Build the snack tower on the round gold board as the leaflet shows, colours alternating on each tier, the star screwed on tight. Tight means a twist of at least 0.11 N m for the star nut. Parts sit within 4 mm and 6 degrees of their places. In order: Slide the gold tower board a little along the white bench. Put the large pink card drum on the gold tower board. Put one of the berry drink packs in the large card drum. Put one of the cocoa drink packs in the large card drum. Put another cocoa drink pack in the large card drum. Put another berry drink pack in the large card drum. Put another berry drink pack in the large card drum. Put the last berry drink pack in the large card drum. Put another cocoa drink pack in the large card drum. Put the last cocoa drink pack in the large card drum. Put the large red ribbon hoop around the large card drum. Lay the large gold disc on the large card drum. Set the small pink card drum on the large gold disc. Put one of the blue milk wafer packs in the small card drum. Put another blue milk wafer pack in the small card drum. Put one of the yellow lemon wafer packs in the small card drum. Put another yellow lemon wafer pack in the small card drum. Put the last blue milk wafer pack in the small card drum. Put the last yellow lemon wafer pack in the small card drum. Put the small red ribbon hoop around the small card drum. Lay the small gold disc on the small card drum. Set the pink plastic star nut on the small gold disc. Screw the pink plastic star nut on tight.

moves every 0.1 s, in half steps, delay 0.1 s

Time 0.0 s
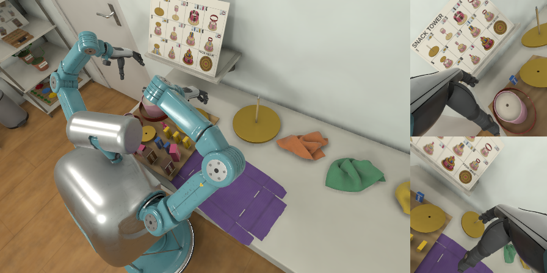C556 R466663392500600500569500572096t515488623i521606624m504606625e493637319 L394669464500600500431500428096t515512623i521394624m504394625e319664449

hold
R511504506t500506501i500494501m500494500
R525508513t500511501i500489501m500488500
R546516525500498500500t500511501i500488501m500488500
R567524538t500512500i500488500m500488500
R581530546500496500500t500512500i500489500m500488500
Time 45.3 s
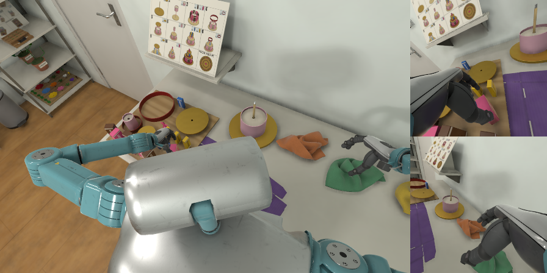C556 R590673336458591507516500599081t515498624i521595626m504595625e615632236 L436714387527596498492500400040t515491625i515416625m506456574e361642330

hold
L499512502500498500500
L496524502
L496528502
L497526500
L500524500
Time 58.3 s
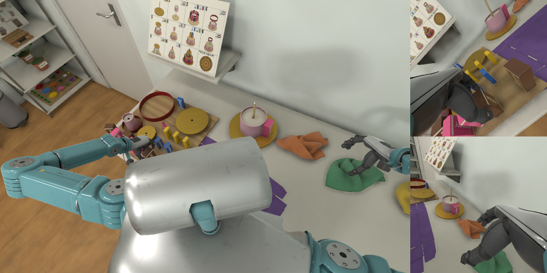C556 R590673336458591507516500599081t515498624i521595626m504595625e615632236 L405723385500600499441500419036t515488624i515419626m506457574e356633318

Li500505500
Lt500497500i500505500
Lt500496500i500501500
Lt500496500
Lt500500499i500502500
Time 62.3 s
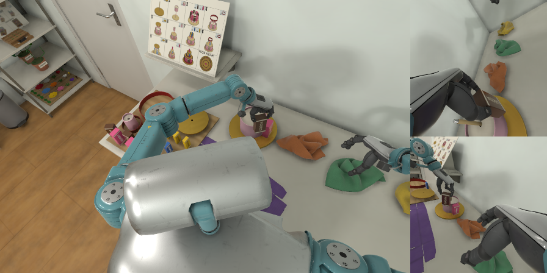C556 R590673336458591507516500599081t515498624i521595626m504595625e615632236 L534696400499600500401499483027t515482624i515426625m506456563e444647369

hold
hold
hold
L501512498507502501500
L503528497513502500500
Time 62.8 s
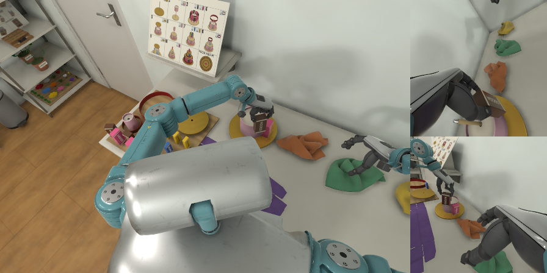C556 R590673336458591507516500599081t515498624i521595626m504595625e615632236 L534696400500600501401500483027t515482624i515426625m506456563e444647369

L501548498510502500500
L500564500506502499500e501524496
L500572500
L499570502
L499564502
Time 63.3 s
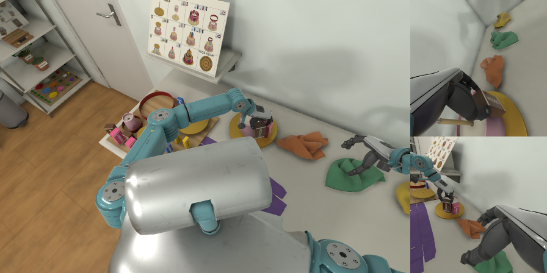C556 R590673336458591507516500599081t515498624i521595626m504595625e615632236 L534711400500600507401501485027t515482624i515426625m506456563e444653368

L499552504
L499532507
L498514509
L496506507
L499504504497500500500
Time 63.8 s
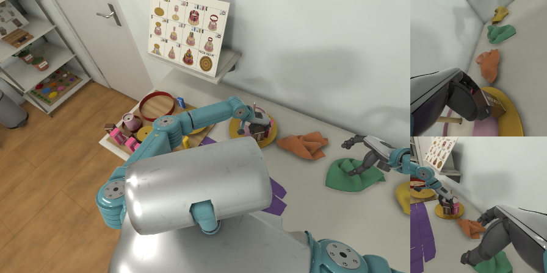C556 R590673336458591507516500599081t515498624i521595626m504595625e615632236 L534721402500600507401501485027t515482624i515426625m506456563e447659365

Lt500479496m500499499
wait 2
Lt500489498i501510498
Lt501500500i500501500m500501501
Lt500501500i500499500
Lt500501500i500499500
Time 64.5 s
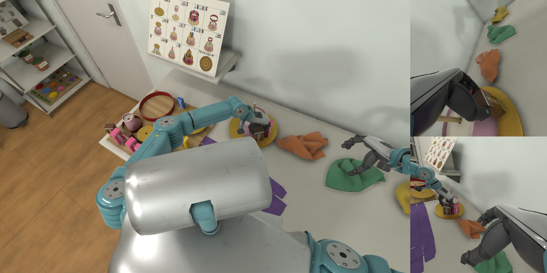C556 R590673336458591507516500599081t515498624i521595626m504595625e615632236 L534721402500600506401501485030t515485624i515425625m506456563e447660365

Lt500501500i500498500
Lt500502500i500497500
Lt500505500i500495500m500500504
Lt500503500m500500506
Lt500501500m500500506
Lm500500506
L501494498m500501505
L501480498
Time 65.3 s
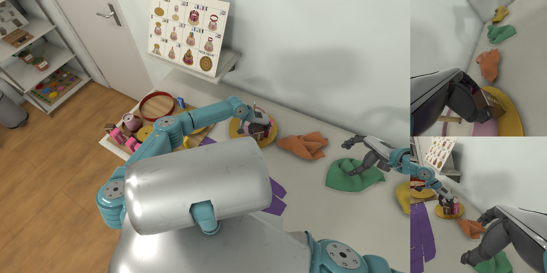C556 R590673336458591507516500599081t515498624i521595626m504595625e615632236 L533721402500600506401500485036t515488624i515419625m506456570e447660365

L491470495500498500500m500500502
L475466492498494499500
L449472486494488498500
L416482480490482497500e398490514
L395492473487480497500e378492506
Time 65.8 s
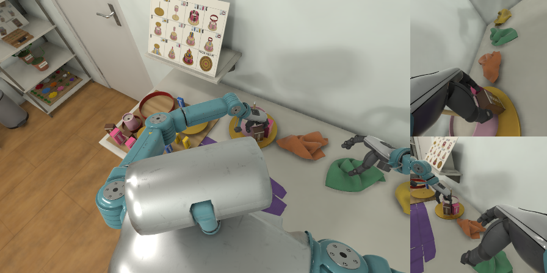C556 R590673336458590507516500599081t515498624i521595626m504595625e615632236 L528714400500600505402501480035t515488624i515419625m506456574e438657368

L386496471487478497500
L388496469487478497500
L388494469485478496500
L386496471485478496500
L386496471487476497500
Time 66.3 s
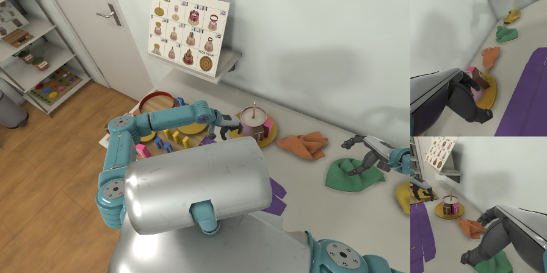C556 R590673336458590507516500599081t515498624i521595626m504595625e615632236 L500712392504600495408502461035t515488624i515419625m506456574e406655365

L386496471487476497500
L386496471488478495500
L386494471488478493500
L388496469488478493500
L388496469489478491500
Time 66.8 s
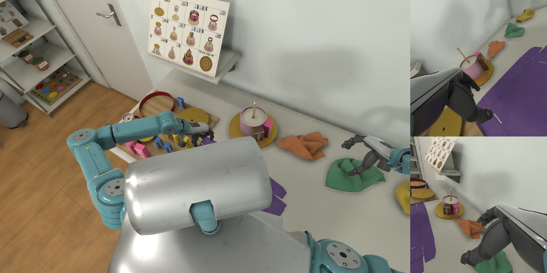C556 R590673336458590507516500599081t515498624i521595626m504595625e615632236 L470711384512598486419501442035t515488624i515419625m506456574e378650350

L388494469491478492500
L388494469491476492500
L388496469488476493500
L394500472488478493500
L404506475491482492500e475456433
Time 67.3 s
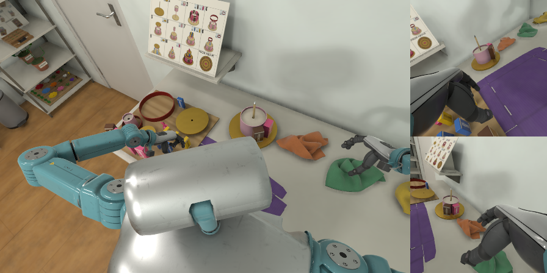C556 R590673336458590507516500599081t515498624i521595626m504595625e615632236 L440709375523595481433501425035t515488624i515419625m506456574e359636326

L430518484494486495500e484476453
L465530492
L490532497
L498518499
hold
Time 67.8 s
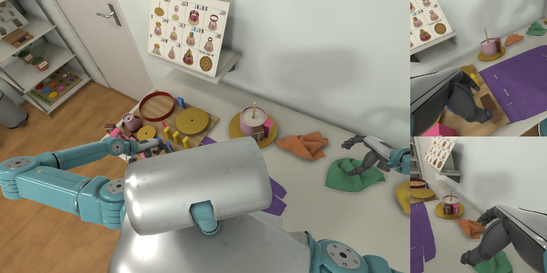C556 R590673336458591507516500599081t515498624i521595626m504595625e615632236 L425714371529593479441500419035t515488624i515419625m506456574e356631317

hold
hold
hold
L500512500502498501500t500503500i501496500
L500524500502496501500
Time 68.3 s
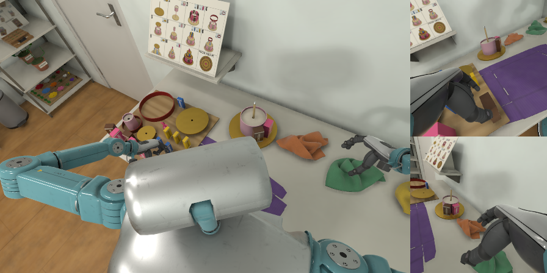C556 R590673336458591507516500599081t515498624i521595626m504595625e615632236 L425715371528594479441500419036t515488624i515419625m506456574e356631317

L500528500t500503500i500497500
L500526500
L500522500
L499518502
L499512502
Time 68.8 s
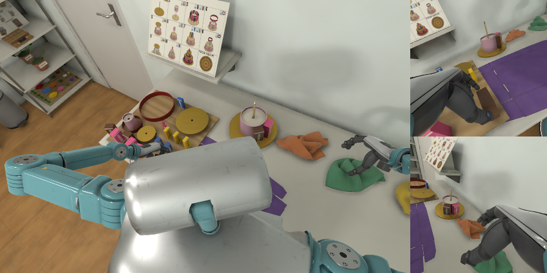C556 R590673336458591507516500599081t515498624i521595626m504595625e615632236 L425722371528594480443500418040t515491624i515415625m506456574e357633320

hold
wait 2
Lt500495500i500505500
hold
Lt500495500i500505500
Lt500496500i500505500
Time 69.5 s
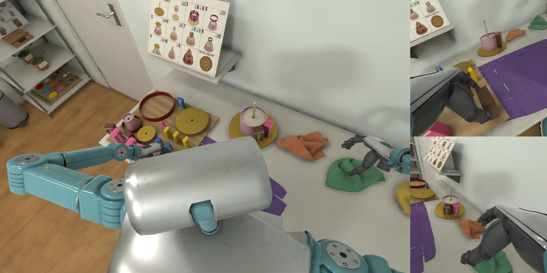C556 R590673336458591507516500599081t515498624i521595626m504595625e615632236 L425723371528594480443500418035t515488624i515419625m506456574e357634321

Lt500497500i500505500
Lt500497500i500505500
Lt500496500i500499500
Lt500501500i500501500
Lt501494499i501508499m500500499
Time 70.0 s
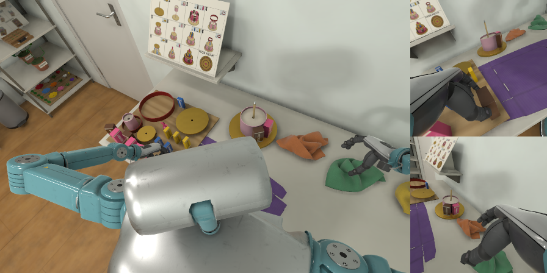C556 R590673336458591507516500599081t515498624i521595626m504595625e615632236 L425723371528594480443500418029t515484624i515423625m506456574e357634321

Lt501486497i502516497m500500497
Lt501480496i502520495
Li502519496m500500497
L504486501t501480496i502520496m500500497
L509462505m500500497
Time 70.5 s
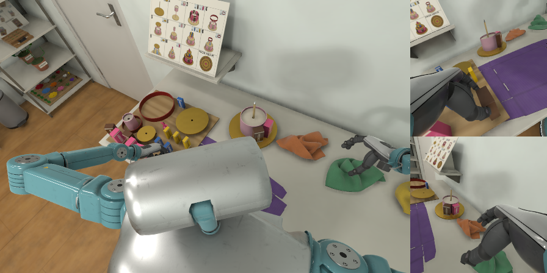C556 R590673336458591507516500599081t515498624i521595626m504595625e615632236 L425723371528594480443500418026t515482624i515426625m506456571e357634321

L525452513500496500500t502480496m500500497
L546464525500488500500
L563476534500480500500m500500497
L578478544500476500500
L589476553500474500500m500500497
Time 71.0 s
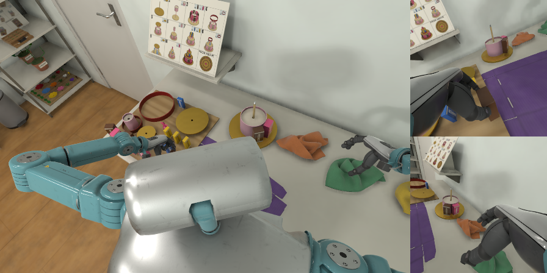C556 R590673336458591507516500599081t515498624i521595626m504595625e615632236 L436714377530594483451499413026t515482624i515426625m506456566e358635323

L595474555501472498500
L595474555501472498500
L596474556501472498500m500499499
L596474556500472500500e576538581
L596474553502472501500
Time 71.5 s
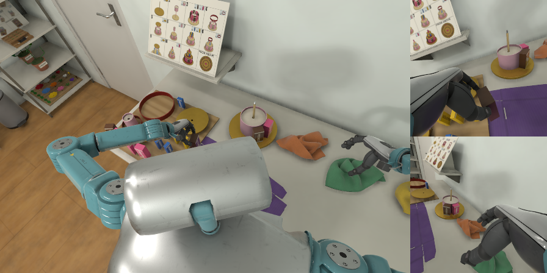C556 R590673336458591507516500599081t515498624i521595626m504595625e615632236 L461707392534594491474500404027t515482624i515426625m506456563e370647342

L596474553502472501500
L596476553500472500500
L596476553500474500500
L596476553503474500500e613508552
L594476552502472501500
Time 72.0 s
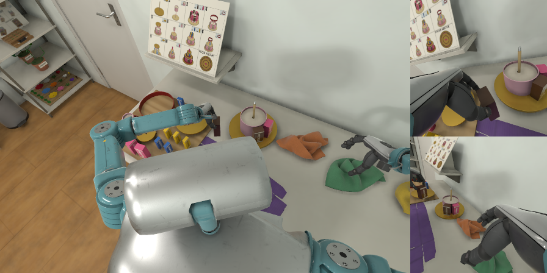C556 R590673336458591507516500599081t515498624i521595626m504595625e615632236 L487701407534594499499499400027t515482624i515426625m506455563e396655361

L587478546500476500500
L573480540500480500500
L550488528502486501500
L528492516503492500500
L511496506
